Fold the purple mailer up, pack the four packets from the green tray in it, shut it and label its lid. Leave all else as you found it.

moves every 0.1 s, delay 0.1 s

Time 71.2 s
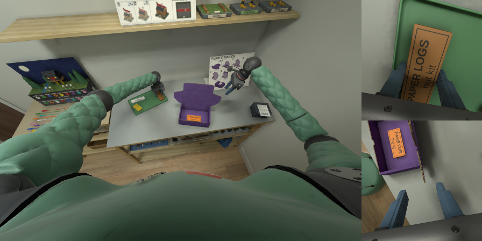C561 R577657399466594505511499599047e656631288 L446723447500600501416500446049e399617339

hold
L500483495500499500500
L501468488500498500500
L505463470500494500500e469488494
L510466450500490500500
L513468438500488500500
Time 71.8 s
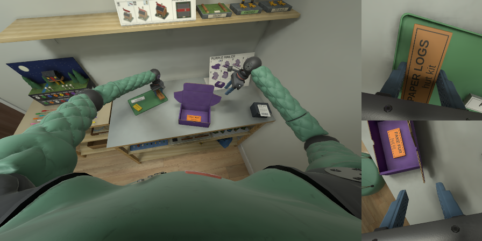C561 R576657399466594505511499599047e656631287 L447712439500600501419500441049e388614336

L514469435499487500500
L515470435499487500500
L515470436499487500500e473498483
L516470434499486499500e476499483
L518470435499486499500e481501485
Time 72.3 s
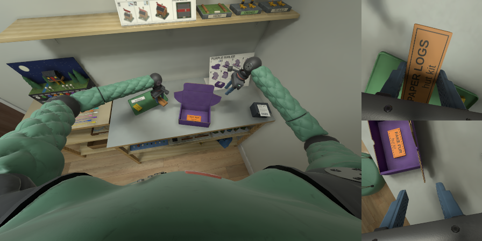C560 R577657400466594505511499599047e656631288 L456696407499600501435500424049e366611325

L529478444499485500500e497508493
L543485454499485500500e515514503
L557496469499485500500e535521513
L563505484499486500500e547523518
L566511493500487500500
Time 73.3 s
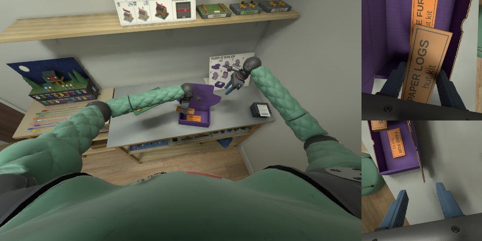C560 R576657400466594505511499599047e655631288 L511696383499600499479499402049e394628330

L543523496501492499500e547515503
L524536498501495499500e533514498
L506543500
L500543499
L498531499
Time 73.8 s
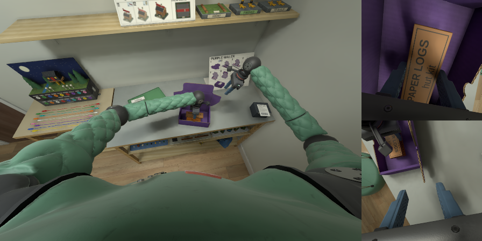C560 R576657400466594505511499599047e654631288 L526713383499600500489500401049e413636330

L498519498500500500514
L499508499
hold
L499498500
hold
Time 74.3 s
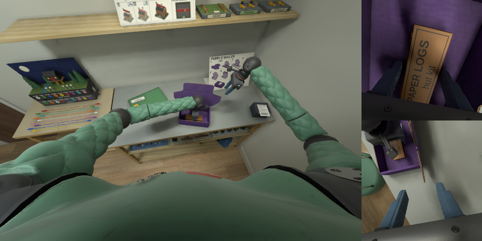C560 R576657400466594505511499599047e655631288 L527720383499600500489500401063e415639328

hold
hold
L499477499
L499455499
L496443500
L489449498500499500500
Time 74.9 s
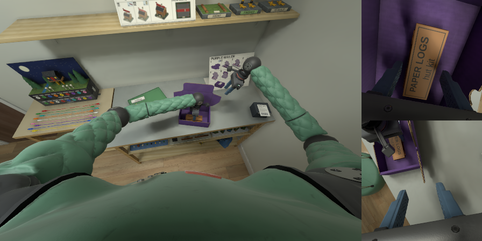C560 R576657400466594505511499599047e655631288 L526711383500600500489500401063e413637330

L468461500500497500500e473485505
L447475501500494500497e457487497
L433482503500493500500
L433484502499493500500
L432484502499492500500
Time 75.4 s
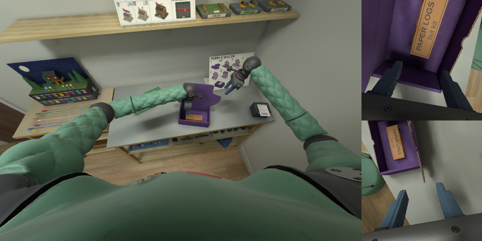C560 R576657400466594505511499599047e655631288 L508693383500600500496500400060e393629329

L435485502500492500500
L434488506500493501500
L435493511500493500500
L438499517500493500497
L441504522500493500500e475488489
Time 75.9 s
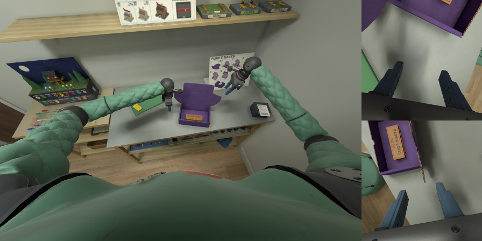C560 R577657400466594505511499599047e656631288 L474687387500600500509500400060e368623318

L444508526500493500500e482489493
L446510528500493500500
L446512529500493500500
L445511529500493500500
L446511528500493500500
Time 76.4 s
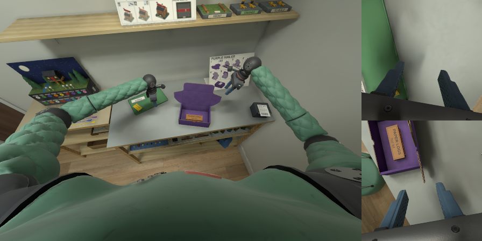C560 R577657400466594505511499599047e656631288 L445692400500600499522500402057e356618311

L445511529501493501497
L446511529501494501500
L446511529501494500500e502496506
L447511529500493500500e505496508
L446511529500493500500e508497510
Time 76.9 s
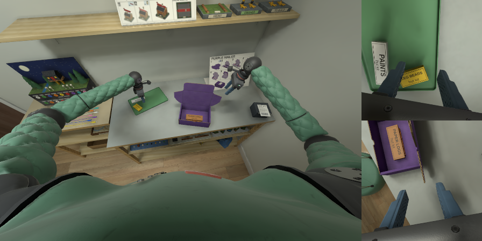C560 R577657400466594505511499599047e656631288 L417699415500600499533499406054e353615309

L447511528501493500500
L450509527501494501500
L469505516501496501500
L489501505
hold
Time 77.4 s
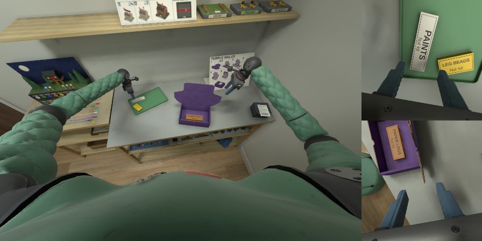C561 R577657400466594505511499599047e657631288 L392704428500600499544500410054e355614312

L501498498500500500500
hold
hold
hold
hold
L500498499
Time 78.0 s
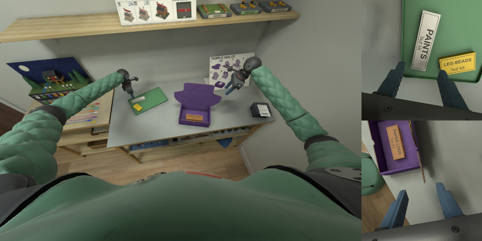C560 R577657400466594505511499599047e656631288 L392705429500600499544500410054e354614312

L501498500
hold
L500499499
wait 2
L510514503
L519528507501500500500
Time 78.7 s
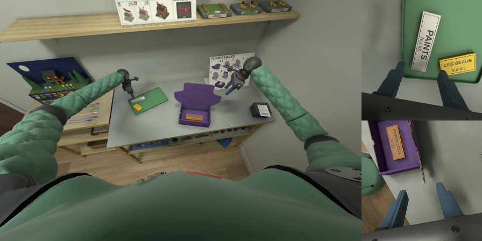C560 R577657400466594505511499599047e656631288 L392705429500600499544500410054e355614312

L519534507
L510529504
L504523500
L501518498
L499510498
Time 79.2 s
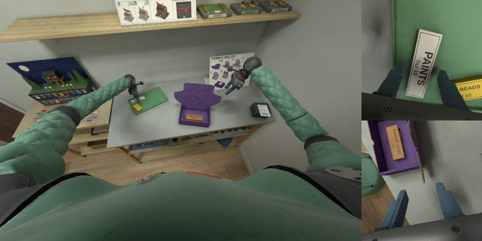C561 R577657400466594505511499599047e656631288 L398720431500600500544500410054e365621316

hold
hold
L500498500500500499477
hold
hold
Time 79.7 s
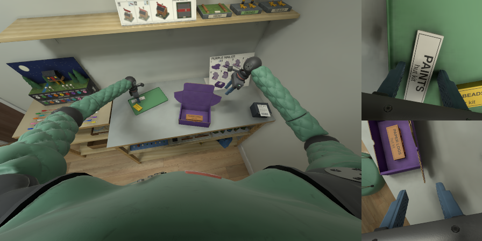C560 R577657400466594505511499599047e656631288 L399723432500600500544500410049e366622317

hold
hold
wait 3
L502483496
L509470492500501500500e493489502
L526466481501504500500
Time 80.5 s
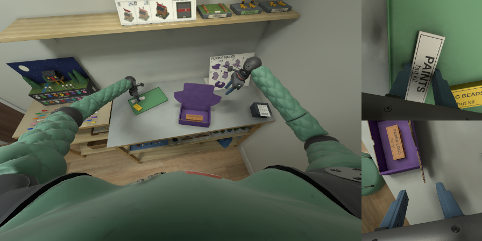C561 R577657400466594505511499599047e656631288 L399721431500600500544500410034e365622316

L544474468500507500500
L553479461499507500500
L556479461499507500500
L556480461500508500500
L555480461500508500500e505503502
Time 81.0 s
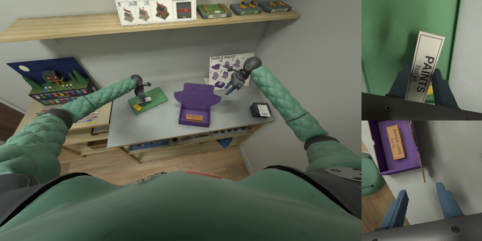C560 R577657400466594505511499599047e656631288 L421707417500600501535501406034e358619311

L555480461499507499500e507503505
L556479461499507499500e511504507
L556479460499508500500
L555479461500508500500
L555480461500508499500
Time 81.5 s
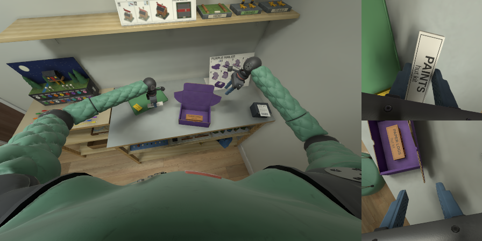C560 R577657400466594505511499599047e656631288 L450697398500600500521501402034e359621311

L556481461500507499500
L557483464499507500500
L561487469499508500500
L563494480500508500500e544510525
L562503491500508500500
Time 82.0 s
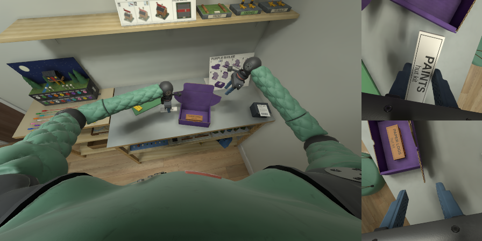C560 R577657400466594505511499599047e656631289 L480689380500600500508500400034e370626317

L562510500500507500500
L560514505500507499500
L560515508500507499500
L557516507501507499500
L545524505501505500500
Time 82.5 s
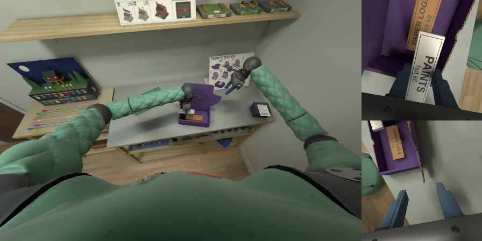C560 R576657400466594505511499599047e655631288 L512694380500600499494499400034e397631329

L530532503501503500500
L515539501
L503539500
L497529500
L498519499500500499514
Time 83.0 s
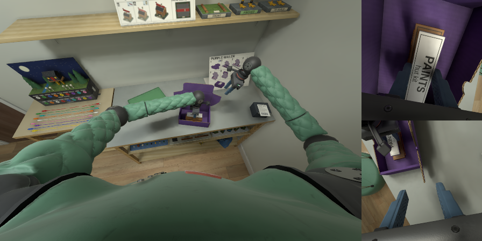C560 R576657400466594505511499599047e654631288 L526711383500600500489500401034e412637329

L499507499
hold
hold
hold
hold
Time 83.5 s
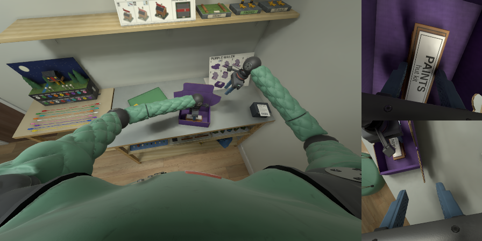C560 R576657400466594505511499599047e655631288 L526717383501600500489500401048e414639328

hold
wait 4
L499476499e501490509
L497455499
L488447500501502500500
L475454499500503500500
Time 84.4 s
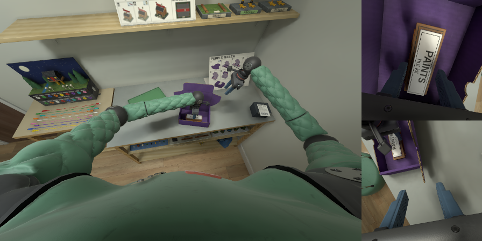C560 R576657400466594505511499599047e655631288 L526708383501600500489500401048e411635330

L456463501500505500500
L442474501499507500503
L434479503500508500500
L435481503500508500500e450479491
L435486505500507501500e453478490
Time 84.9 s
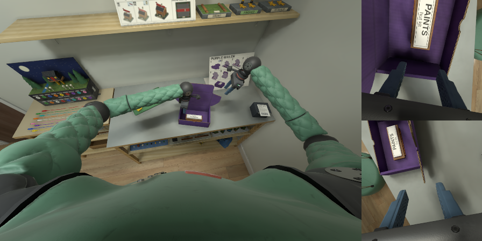C560 R576657400466594505511499599047e655631288 L503691383501600501479501402051e389626329

L436492509499507501500
L437499513499508500500
L438504516500508500503
L439509518500507500500
L440510519500507500504
